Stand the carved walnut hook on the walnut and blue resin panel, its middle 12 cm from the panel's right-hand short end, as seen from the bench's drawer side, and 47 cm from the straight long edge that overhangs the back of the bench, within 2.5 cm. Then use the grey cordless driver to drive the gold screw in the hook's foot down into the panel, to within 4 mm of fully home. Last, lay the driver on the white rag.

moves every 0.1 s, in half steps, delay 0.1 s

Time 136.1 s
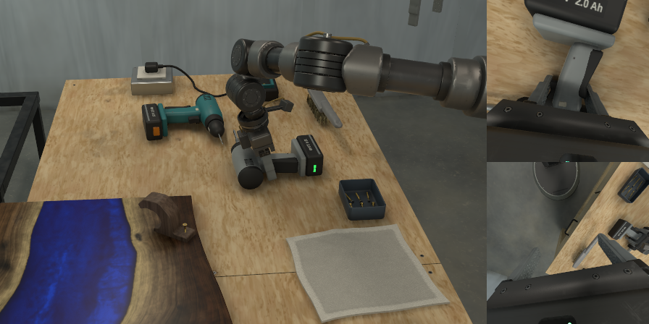C532 R607630620500600500436500423110e674550642 L518711583526596504518499402058e539623537

L500496500
L500486500
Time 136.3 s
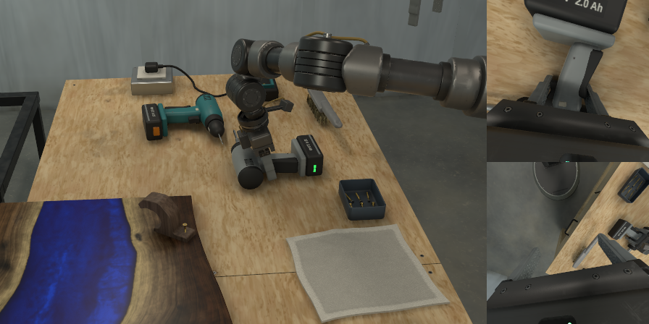C532 R607630620500600500436500423110e674550642 L518711583526596504518500402058e539623537

L500470500
L500440500
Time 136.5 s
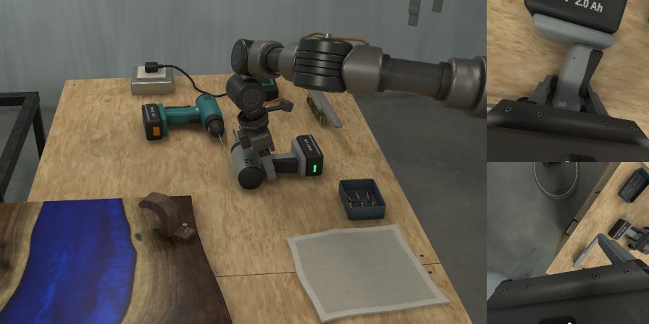C532 R607630620500600500436500423110e674550642 L518711583526596504518499402058e539622536

L495416497501504503500
L480402487501512513500
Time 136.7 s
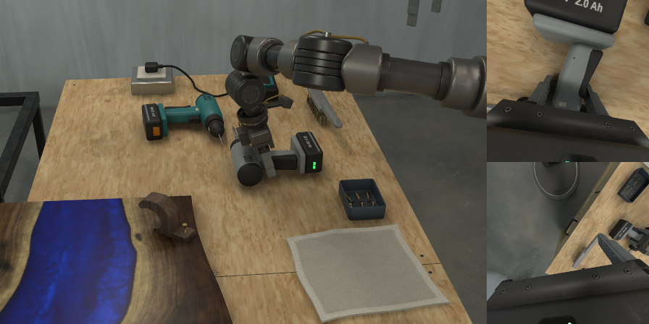C532 R607630620500600500436500423110e674550642 L518707583526596505518500402058e540620535

L461410472502522523500
L440422457500530532500e516440462
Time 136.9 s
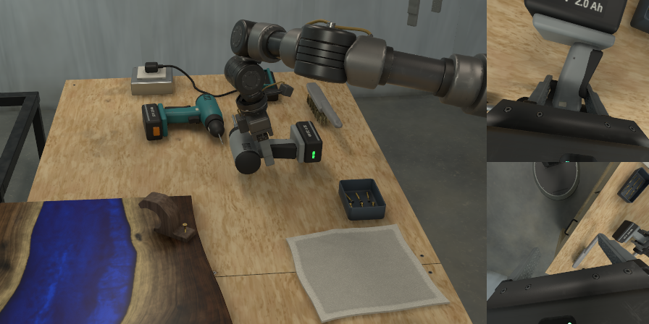C532 R607630620500600500436500423110e674550642 L517700582525597504516500401058e541615535

L426432445500536539500e516444455
L419432441500538543500e515452445
